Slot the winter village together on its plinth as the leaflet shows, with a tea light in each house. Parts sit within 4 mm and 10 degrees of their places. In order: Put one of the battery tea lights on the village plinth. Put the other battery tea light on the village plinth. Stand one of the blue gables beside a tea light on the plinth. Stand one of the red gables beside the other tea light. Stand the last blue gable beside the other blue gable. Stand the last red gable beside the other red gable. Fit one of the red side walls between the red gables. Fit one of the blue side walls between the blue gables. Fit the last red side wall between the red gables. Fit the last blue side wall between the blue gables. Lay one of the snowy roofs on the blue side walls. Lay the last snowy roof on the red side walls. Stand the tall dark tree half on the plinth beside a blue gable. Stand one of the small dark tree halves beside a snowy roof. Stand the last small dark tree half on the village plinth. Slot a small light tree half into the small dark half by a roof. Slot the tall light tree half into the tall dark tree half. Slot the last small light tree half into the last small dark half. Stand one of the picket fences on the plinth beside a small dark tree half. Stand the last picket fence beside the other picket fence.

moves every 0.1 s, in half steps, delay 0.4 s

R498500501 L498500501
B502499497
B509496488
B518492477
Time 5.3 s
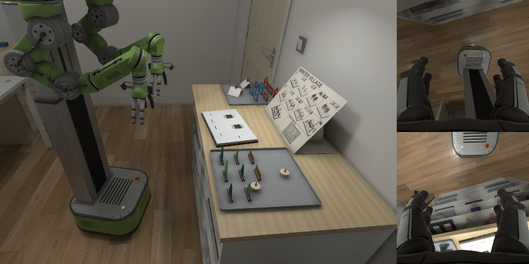C534 R443633480500600500515500599126t518426647i518574647m482574647r482426647e372598473 L450633553500600500485500401126t518574647i518426647m482426647r482574647e380596572

L504500495 B527488465
B534484455
B541480446
B547477438
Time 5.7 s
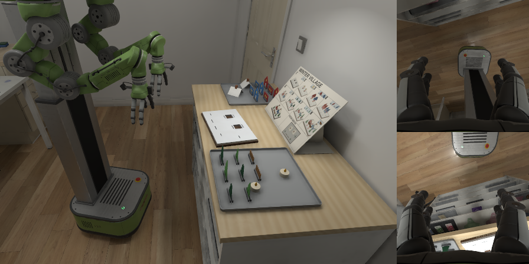C534 R443633479500600500516500599126t518426647i518574647m482574647r482426647e372598472 L451633551500600500484500401126t518574647i518426647m482426647r482574647e382596571

B552475431
B554473427
B556471423
B557470422
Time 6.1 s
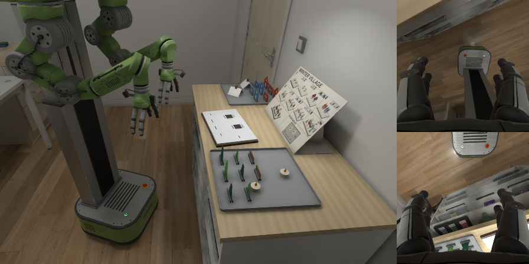C534 R450633455500600500531500595126t518426647i518574647m482574647r482426647e378598462 L469633525500600500469500405126t518574647i518426647m482426647r482574647e400596558

B557471423
B555473426
R496498501 B553474429
B548476435
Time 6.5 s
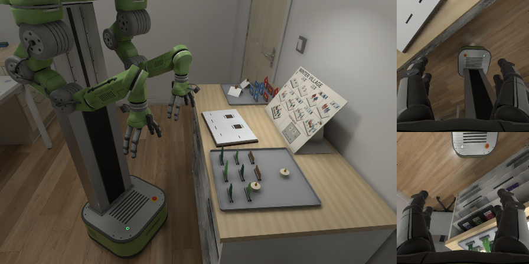C534 R454633420500600500551500586126t518426647i518574647m482574647r482426647e385598443 L488633484500600500448500414126t518574647i518426647m482426647r482574647e427596532

B542479443
B536483452
B529487463
B521491473
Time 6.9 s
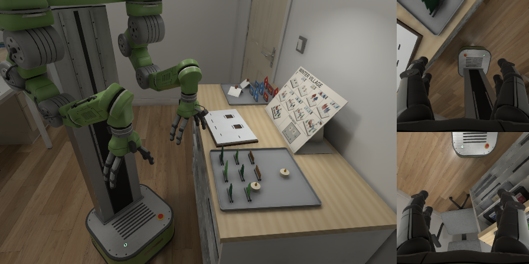C534 R450633384500600500569500572126t518426647i518574647m482574647r482426647e387598422 L497633439500600500431500428126t518574647i518426647m482426647r482574647e449596499

B511495484
hold
R498496508
hold
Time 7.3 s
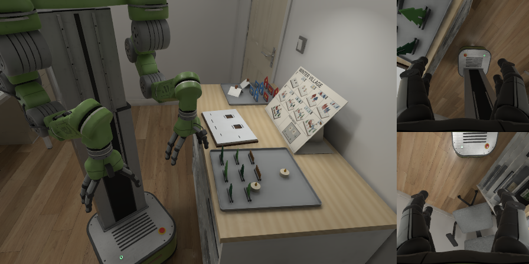C534 R442633363500600501578500562126t518426647i518574647m482574647r482426647e385598408 L496633411500600501422500438126t518574647i518426647m482426647r482574647e458596476

hold
hold
hold
hold
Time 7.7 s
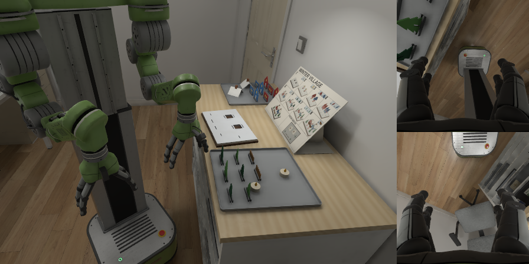C534 R441633362500600500579500561126t518426647i518574647m482574647r482426647e385598406 L496633409500600500421500439126t518574647i518426647m482426647r482574647e459596471

hold
hold
hold
R498506501e500508500 L498506501e500508500
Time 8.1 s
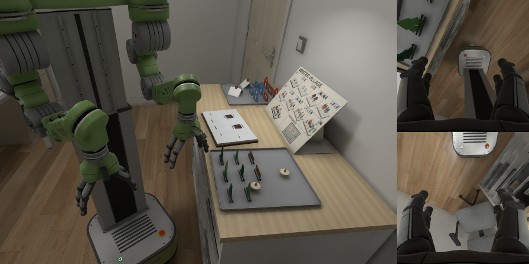C534 R441633361500600500579500561126t518426647i518574647m482574647r482426647e385598406 L496633409500600500421500439126t518574647i518426647m482426647r482574647e460596471

R500520500e500520500 L500520500e500520500
R500530500e500530500 L500530500e500530500
R498528501e500528500 L498528501e500528500
R498514501 L498514501
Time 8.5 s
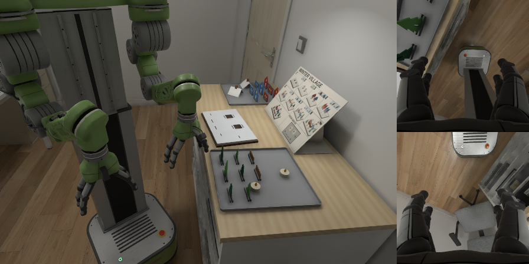C534 R441633362500600500579500561126t518426647i518574647m482574647r482426647e385598406 L496633409500600500421500439126t518574647i518426647m482426647r482574647e460596471

hold
hold
hold
hold
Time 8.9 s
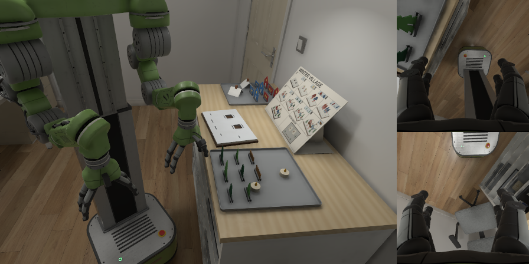C534 R441639361500600500579500561126t518426647i518574647m482574647r482426647e385603406 L496639409500600500421500439126t518574647i518426647m482426647r482574647e459602471

L507500488t500495500i500505500m500505500r500495500
L516500473t500490500i500510500m500510500r500490500
L524498460t500488500i500512500m500512500r500488500
L530498451t500490500i500511500m500511500r500489500
L535498444t500493500i500511500m500511500r500489500
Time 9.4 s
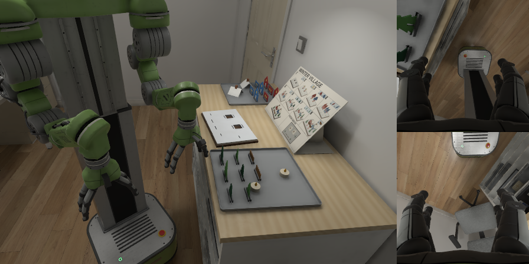C534 R441639361500600500579500561126t518426647i518574647m482574647r482426647e385604406 L496639409500600500421500439126t518574647i518426647m482426647r482574647e460602471

L537498440t500495500i500511500m500511500r500489500
L544490447499498498500t500495500i500511500m500511500r500489500
L553480460499496498500t500494500i500511500m500511500r500489500
L558468486497494499500t500493500i500511500m500511500r500489500
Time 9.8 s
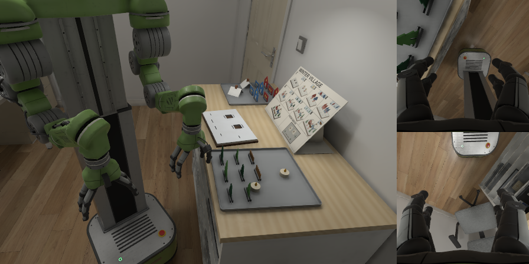C534 R441639361500600500579500561126t518426647i518574647m482574647r482426647e385604406 L501639401500600501421500439108t518562647i518438647m482438647r482562647e464602463

L559460509497492499500t500492500i500511500m500511500r500489500
L561460520499490498500t500491500i500512500m500512500r500488500
L564464520499488498500t500491500i500512500m500512500r500488500
L566478521499488498500t500491500i500512500m500512500r500488500e534488487
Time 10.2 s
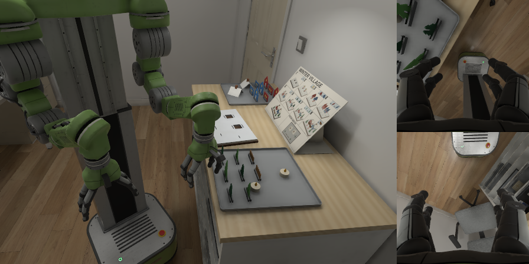C534 R441639361500600500579500561126t518426647i518574647m482574647r482426647e385604406 L511637389500600501422500438088t518555647i518451647m482451647r482549647e472599450

L571492520499490498500t500491500i500512500m500512500r500488500e536498489
L571502520502490499500t500489500i500506500m500506500r500494500e537500487
L571508520502488499500t500488500i500506500m500506500r500494500e537498490
L570512523499488498500t500488500i500504500m500504500r500496500e536498493
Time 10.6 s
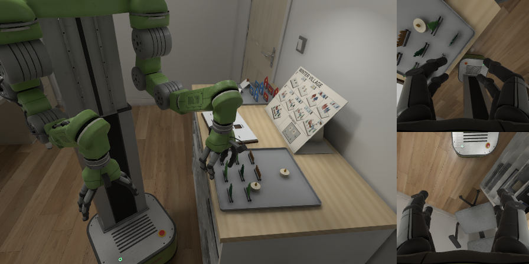C534 R441639361500600500579500561126t518426647i518574647m482574647r482426647e385604406 L525629392499600500426500432065t518545647i518464647m482464647r482536647e479593447

L570512523499490498500t500497499i500506499m500506499r500494499e539496494
L569514522499490498500t500490497i500517495m500517495r500483495e539492494
L570514519499488498500t500498500i500501500m500501500r500498500e540488495
L570516519499488498500t500492498i500508497m500508497r500492497e542490494
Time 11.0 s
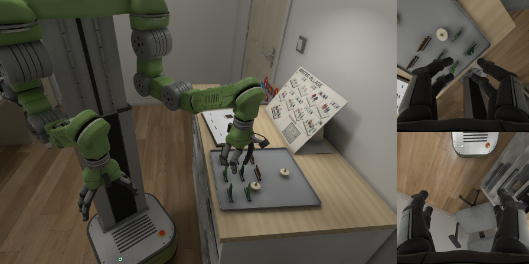C534 R441639361500600500579500561126t518426647i518574647m482574647r482426647e385604406 L540629396499600501432500426042t518532647i518474647m482474647r482526647e487592444

L569516522501488497500t500500501i500492502m500492502r500508502e543494496
L569516522501490497500
L568514520499490498500
L568514520499488498500
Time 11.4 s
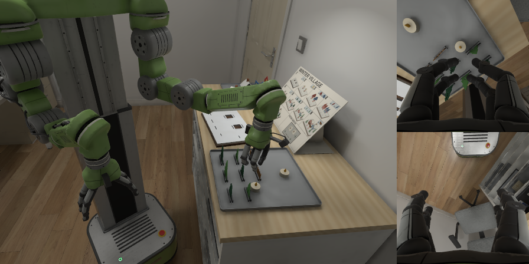C534 R441639361500600500579500561126t518426647i518574647m482574647r482426647e385604406 L556633400499600500439499421021t518522645i518486644m482486644r482514644e496589443

L568514520498488497500
L564514518499490496500
L557512518501492497500
L548510514499492498500
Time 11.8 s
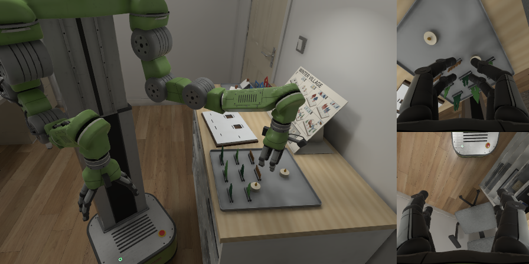C534 R441639361500600500579500561126t518426647i518574647m482574647r482426647e385604406 L572636404499600500445500416027t518522646i518479646m482479646r482521646e507588442

L538508511499494498500
L526504507499496498500
L516502506501496497500
L507500503
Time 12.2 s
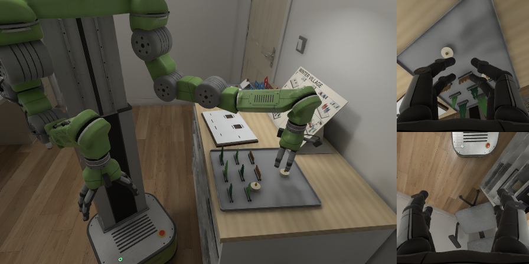C534 R441639361500600500579500561126t518426647i518574647m482574647r482426647e385604406 L586640408499600501452500412028t518522646i518478646m482478646r482522646e517586441

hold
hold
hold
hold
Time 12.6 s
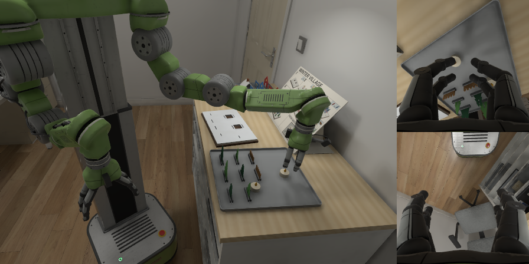C534 R441639361500600500579500561126t518426647i518574647m482574647r482426647e385604406 L593641410499600500455500410028t518522646i518478646m482478646r482522646e523584441

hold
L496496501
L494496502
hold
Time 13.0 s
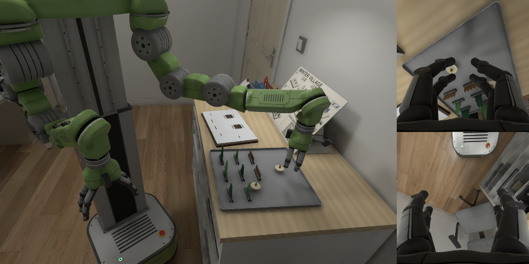C534 R441639361500600500579500561126t518426647i518574647m482574647r482426647e385604406 L594641410500600500456500410028t518522646i518478646m482478646r482522646e523584441

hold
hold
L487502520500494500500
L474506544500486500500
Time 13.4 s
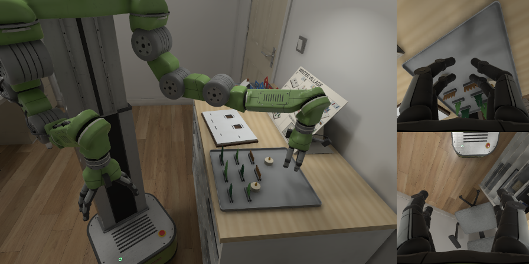C534 R441639361500600500579500561126t518426647i518574647m482574647r482426647e385604406 L594641410500600500456500410028t518522646i518478646m482478646r482522646e523584441

L461510569500478500500
L456512582500474500500
L456514579500476500500
L460512567500478500500
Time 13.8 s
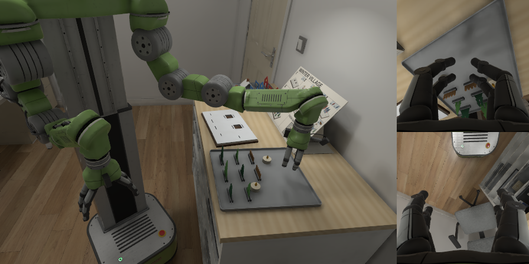C534 R441639361500600500579500561126t518426647i518574647m482574647r482426647e385604406 L592642413500600500459500409028t518522646i518478646m482478646r482522646e522585442

L469510551501482502500
L480506535501488502500
L489502517
hold
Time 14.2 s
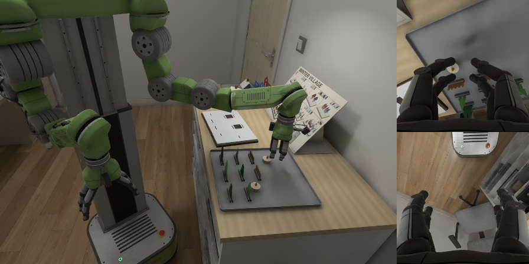C534 R441639362500600500579500561126t518426647i518574647m482574647r482426647e385604406 L583645429501600500475500403028t518522646i518478646m482478646r482522646e511593451

hold
hold
L497516502
L497532502
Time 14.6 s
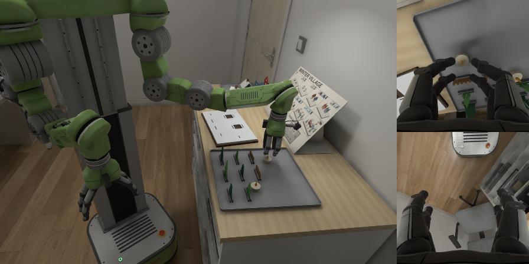C534 R441639361500600500579500561126t518426647i518574647m482574647r482426647e385604406 L580646436500600500483500402028t518522646i518478646m482478646r482522646e506596456

L497542502
L498542501
L498536501
L498524501
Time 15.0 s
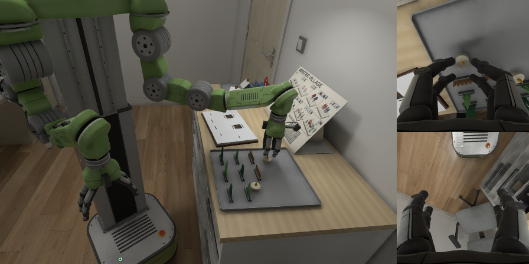C534 R441639361500600500579500561126t518426647i518574647m482574647r482426647e385604406 L580649436500600500483500402028t518522646i518478646m482478646r482522646e506597456

L496510501
L496502501
hold
hold
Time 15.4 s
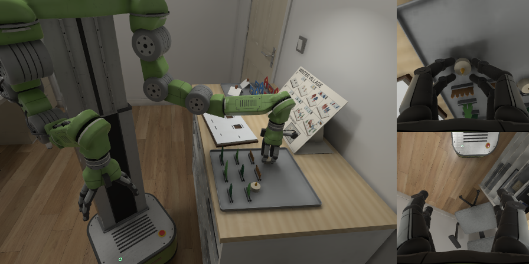C534 R441639361500600500579500561126t518426647i518574647m482574647r482426647e385604406 L580657436500600500483500402028t518522646i518478646m482478646r482522646e506601456

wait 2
Lt500495500i500505500m500505500r500495500
Lt500490500i500510500m500510500r500490500
Lt500498499i500504499m500504499r500496499
Lt500500501i500501500m500501500r500499500
Lt500499499i500502499m500502499r500498499
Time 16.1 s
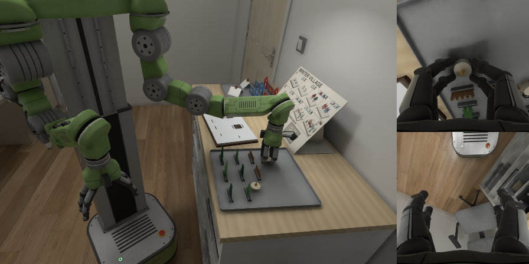C534 R441639361500600500579500561126t518426647i518574647m482574647r482426647e385604406 L580658436500600500483500402028t518522646i518478646m482478646r482522646e505602456

Lt500493499i500508498m500508498r500492498
Lt500492498i500511497m500510497r500489497
hold
Lm500508497
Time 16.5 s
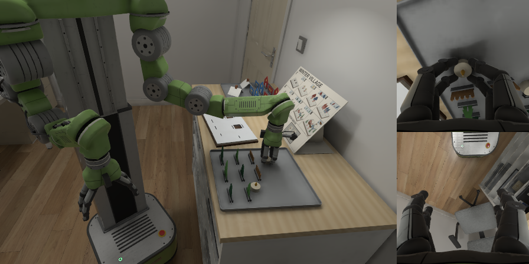C534 R441639361500600500579500561126t518426647i518574647m482574647r482426647e385604406 L580658436500600500483500402019t518518646i518483646m482483646r482517646e505602456

Lm500508497
hold
hold
L497474502
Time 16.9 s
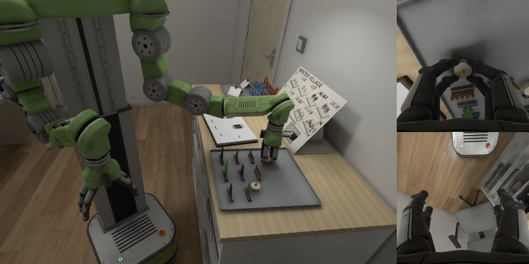C534 R441639361500600500579500561126t518426647i518574647m482574647r482426647e385604406 L580658436500600500483500402012t519514646i518486646m482486646r482514646e505602456

L496452508500496500500
L485450536500486500500
L473462568501476502500
L464476588501470502500
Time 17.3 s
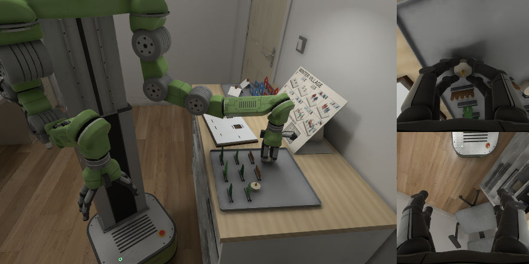C534 R441639361500600500579500561126t518426647i518574647m482574647r482426647e385604406 L580658436500600500483500402012t519514646i518487646m482486645r482514646e505602456

L461488597501466502500
L461498600501464502500
L461502597501464502500
L461504597501464502500
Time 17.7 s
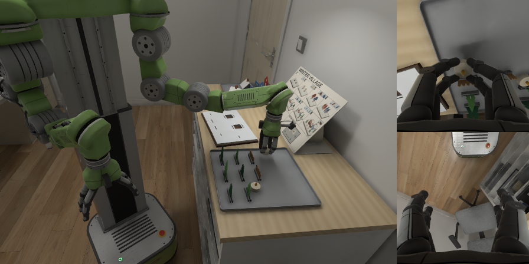C534 R441639361500600500579500561126t518426647i518574647m482574647r482426647e385604406 L578650441500600500490500401012t519514646i518487646m482486645r482514646e503599459

L462504599501464502500
L462504599501464502500
L461502597503464501500
L465504585503468501500
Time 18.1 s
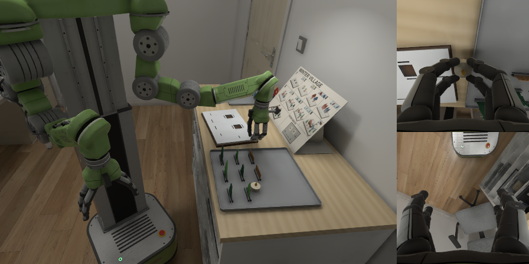C534 R441639362500600500579500561126t518426647i518574647m482574647r482426647e385604406 L570648465500600500518500402012t519514646i518487646m482486645r482514646e494601467

L471506569501474502500
L480510549501482502500
L486514533503488501500
L492510517
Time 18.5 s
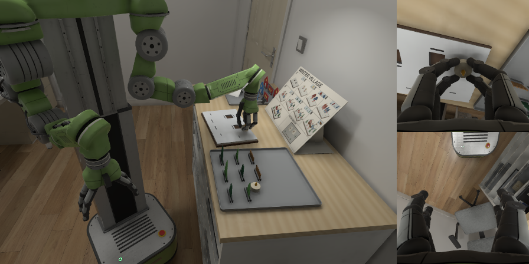C534 R441639361500600500579500561126t518426647i518574647m482574647r482426647e385604406 L562649486500600500544500410012t519514646i518487646m482486645r482514646e488603473

hold
hold
hold
L496502501497500499500
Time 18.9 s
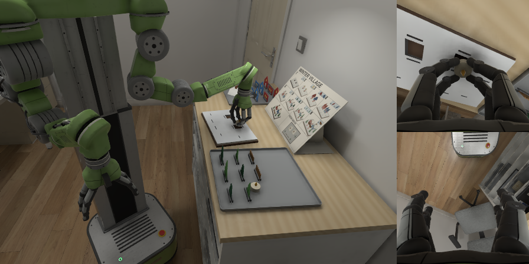C534 R441639362500600500579500561126t518426647i518574647m482574647r482426647e385604406 L557651497499600500557501418012t519514646i518487646m482486645r482514646e486604475

L494506502494500499500
L497508502
L498508501
L498510501500500500500
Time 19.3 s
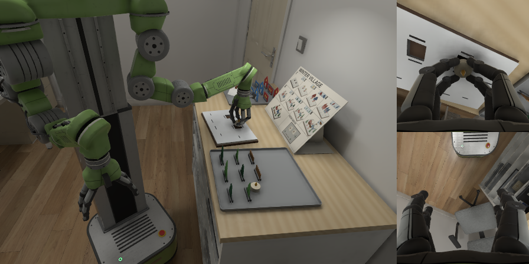C534 R441639362500600500579500561126t518426647i518574647m482574647r482426647e385604406 L557652498499600501557501418012t519514646i518487646m482487645r482514646e486605475

L497510499
L497508499
L499506498
hold
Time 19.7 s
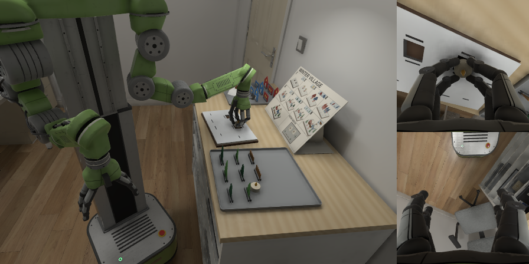C534 R441639362500600500579500561126t518426647i518574647m482574647r482426647e385604406 L557654498499600498557499418012t519514646i518487646m482487645r482514646e486606476

hold
hold
Lt500497499i500504499m500503499r500496499
Lt499500500i500501500m500500501r500499500
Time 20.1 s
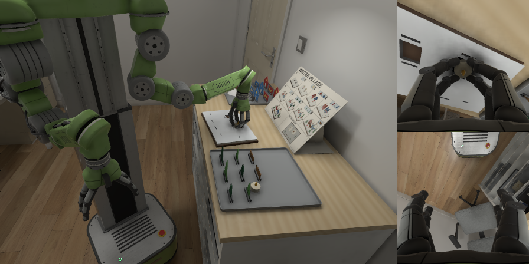C534 R441639362500600500579500561126t518426647i518574647m482574647r482426647e385604406 L557656498499600498557499418012t519514646i518487646m482487645r482514646e485607476

Lt500501500i500499500m500499500r500501500
Lt500502500i500498500m500498500r500502500
Lt500502500i500497500m500498500r500502500
Lt500503500i500497500m500497500r500502500
Lt499506500i500493500m500493500r500506500
